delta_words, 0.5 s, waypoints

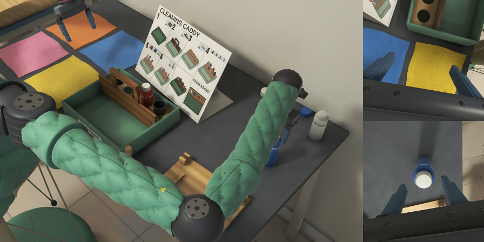R 296 973 871, -1 100 0, 71 0 -70, 68. L -397 904 1342, 29 92 -27, -68 0 -73, 110. Base. Camera 1929, 0 72 69, 100 0 0

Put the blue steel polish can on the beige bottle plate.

R right 1 down 51 tipaway 0 close 3 L right 0 B500500500
